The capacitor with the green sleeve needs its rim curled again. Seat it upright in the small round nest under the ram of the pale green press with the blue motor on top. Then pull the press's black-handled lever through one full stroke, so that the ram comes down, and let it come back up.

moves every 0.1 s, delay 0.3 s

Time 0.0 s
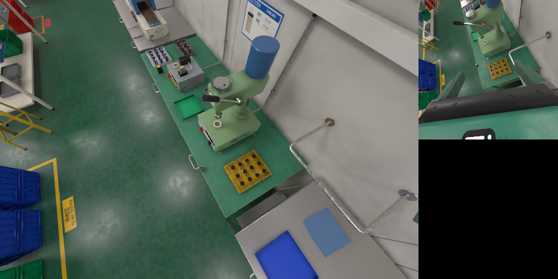C565 R601570254465566566592514535110e600592157

hold
B504500500
B513500500
B525500500
B537500500
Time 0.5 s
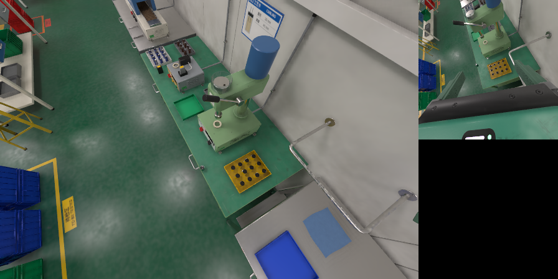C565 R601570253465566566592514535110e600592157

B548500499
B556500499
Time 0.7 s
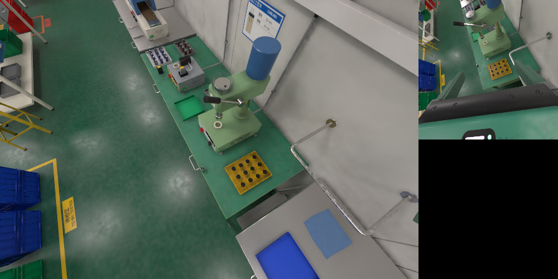C565 R601570253465566566592514535110e600592157

B561500499
B563500500
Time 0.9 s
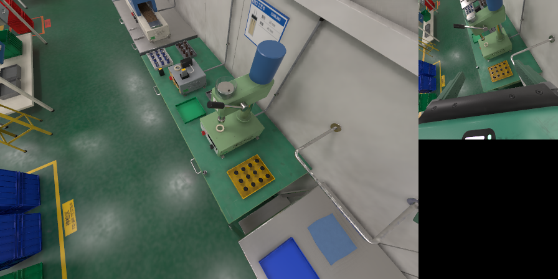C565 R601570253465566566592514535110e600592157

B563501500
B560501499
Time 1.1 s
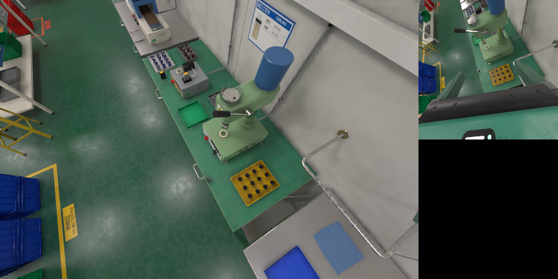C565 R601570254465566566592514535110e600592157

B554500499
B546500500
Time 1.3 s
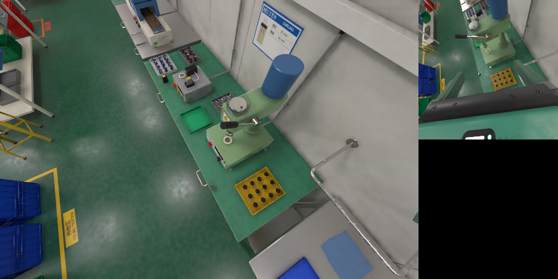C565 R601570254465566566592514536110e600592157

B536500500
B525500499
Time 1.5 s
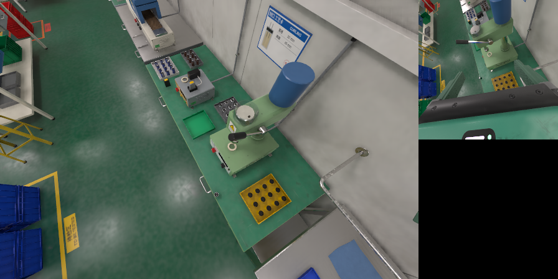C565 R600570254465566566592514535110e600592157

B513500500
hold
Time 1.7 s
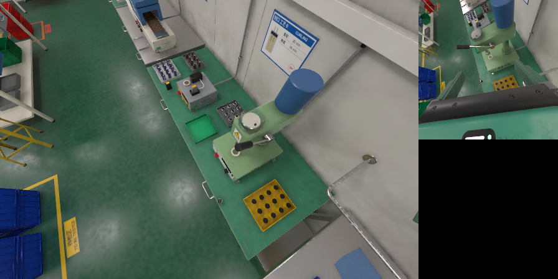C565 R600570254465566566592514535110e601592157

hold
hold
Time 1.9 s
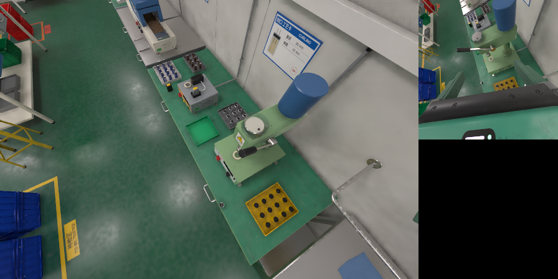C565 R600570254465566566592514535110e601592157

hold
hold
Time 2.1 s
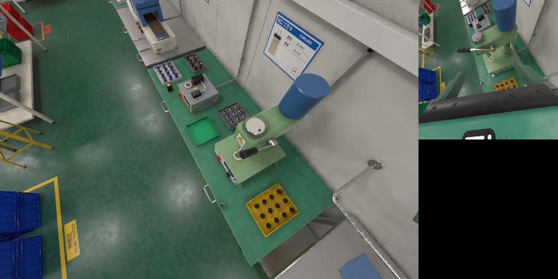C565 R601570254465566566592514535110e600592157

R498506501
R496513503501501500495
R493526506501503500500
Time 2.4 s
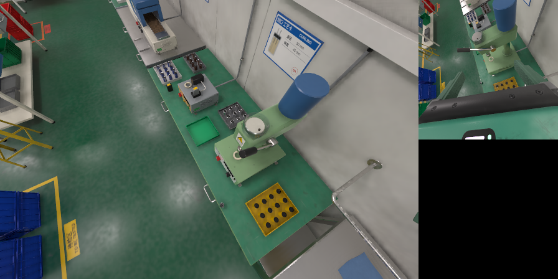C565 R601570254465566566592514535110e600592157

R490537508502504499491
R486547510502505499500
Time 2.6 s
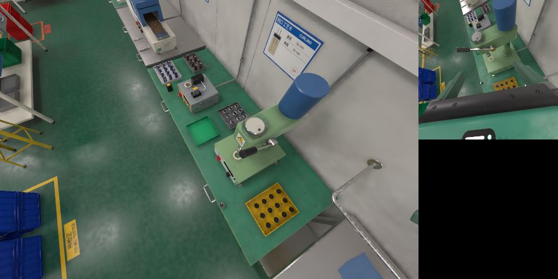C565 R600572254465566566593514535109e599594157

R485551511503505499496
R485553511503506499500
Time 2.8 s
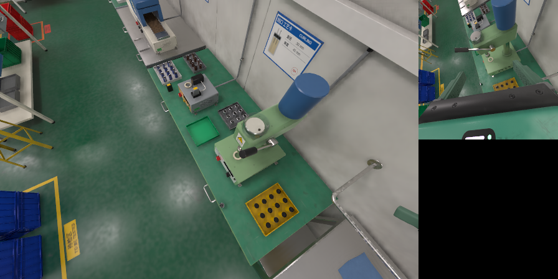C565 R598579256467565568594513533100e596600156

R485552511502506499495
R486548509502505499500e454544511
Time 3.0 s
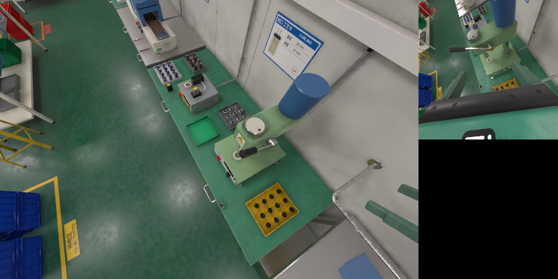C565 R595590258470564571595512530096e589610157

R487542508502504499500e444553533
R488539507502504499495e430560562
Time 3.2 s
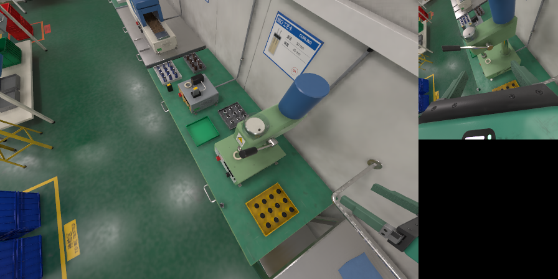C565 R592600260473563573596511526091e580620158

R487538507501504499500e418554582
R487539506500505499500e414538588
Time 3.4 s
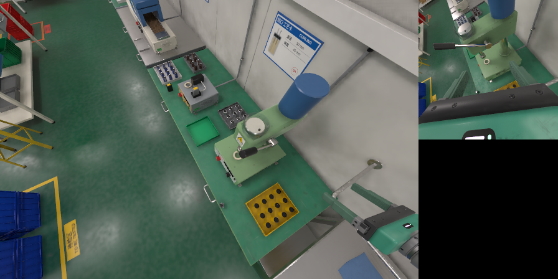C565 R590609262476561575597510523091e569630163

R487537505500504499495e419519581
R487534504500504500500e432506560
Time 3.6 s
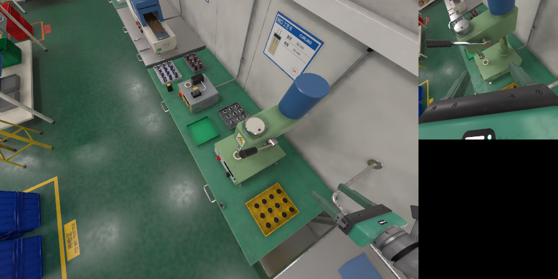C565 R587616263478560577597508521086e553642178

R487532502500503500500e444499536
R486533501500503500495e450496521
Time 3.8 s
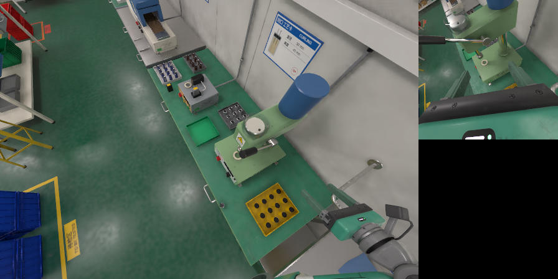C565 R585623264481559579598508518081e536647195

R484540501501504499500e444492514
R480547501501505499495e438489505
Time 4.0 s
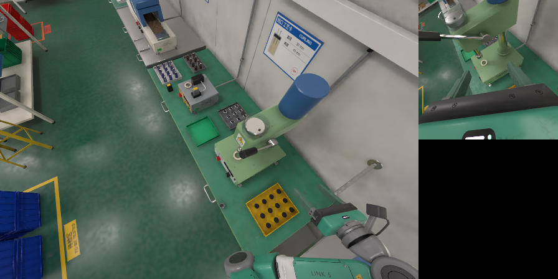C565 R582630265483558580598508516081e524646204

R476552498501506499500e437486494
R475551496501506499500e442484486
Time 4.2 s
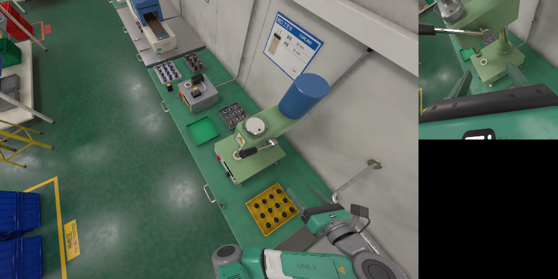C565 R579637265485557581599507513076e513645207

R474551494501506499500
R474550494500506499496
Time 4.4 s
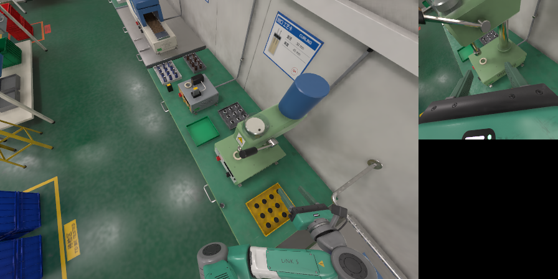C565 R575647265488556582599507510071e501642206

R473549493499505499500e457477501
R472549491499505499500e462477503
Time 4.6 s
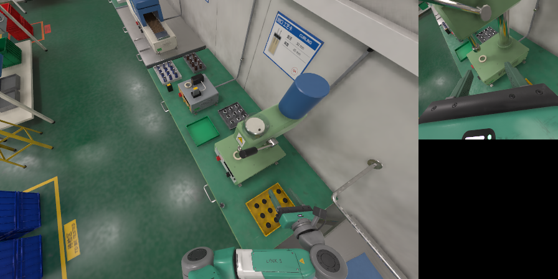C565 R570657264492555583600506506071e490639204

R471547489499505499500e466477503
R470547488499505499497e471479501
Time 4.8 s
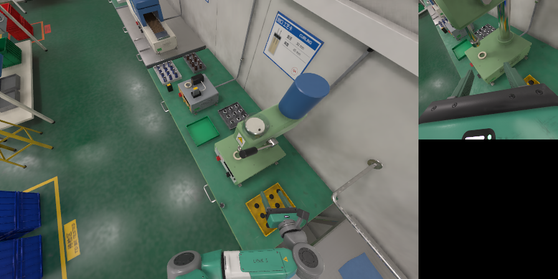C565 R564667263495555583600505502067e481634203

R469546486498505499500e475480501
R469545485498505499500e479482501
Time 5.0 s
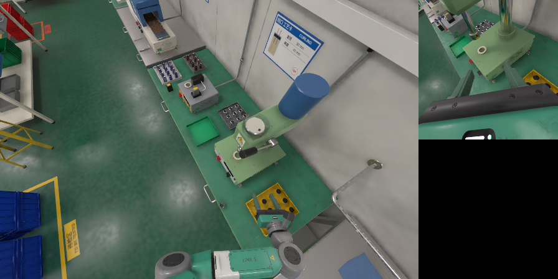C565 R559677261498556583600505499067e475630204

R468543483499505499500e482485500
R468543482499505499497e485487500
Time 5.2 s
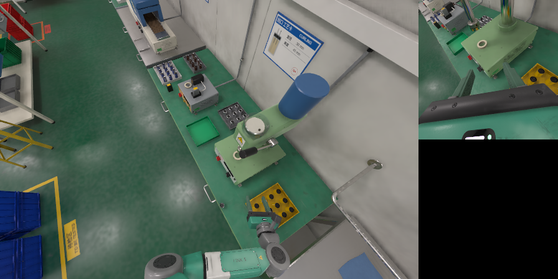C565 R553686258502556583600504495064e470626204

R467542480498505499500e488489499
R467541480498505499500e491491499
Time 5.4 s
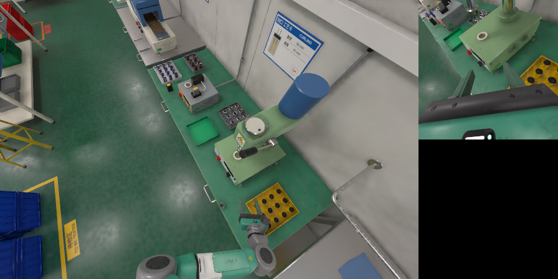C565 R546695255505556582600503492064e466623204

R466540479499505500500e494494498
R466540479499505500497e498498499
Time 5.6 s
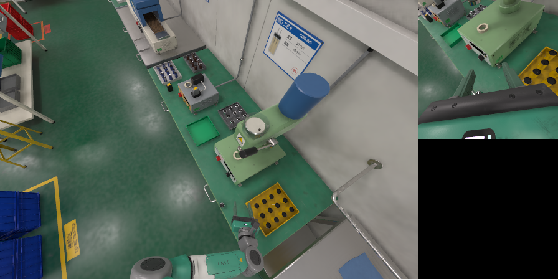C565 R540703251508557582599502489061e464621204

R466540479499504500500e500500499
R467540479498504499500e503503498
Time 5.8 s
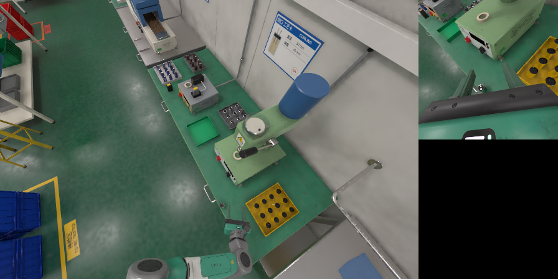C565 R533711247511557581599502485061e462619203

R469538480498504499500e505506498
R472534482499504499500e507507498
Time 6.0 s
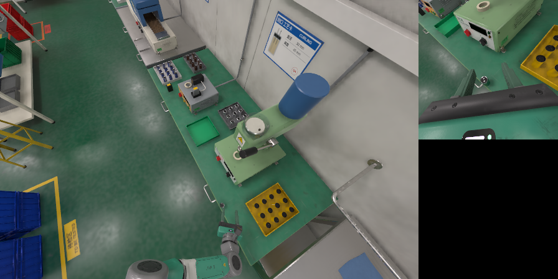C565 R526719242514558581598502482058e463620203

R480525487499503500500e507507498
R487516491e505504498
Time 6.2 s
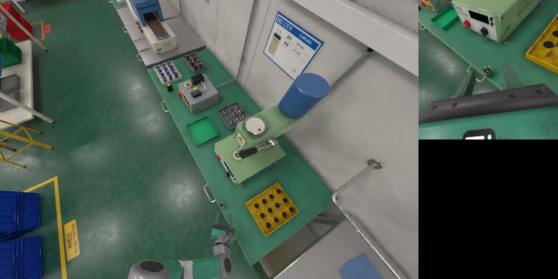C565 R520727238517558580598500479058e464621203

R493508496
hold
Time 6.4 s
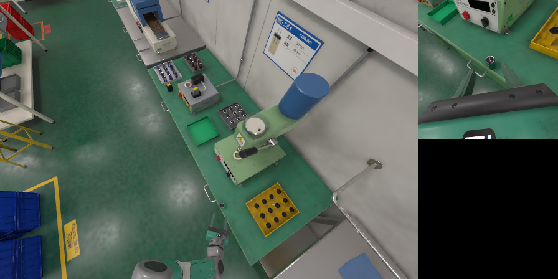C565 R515732235519558579597500477058e465622202

hold
hold
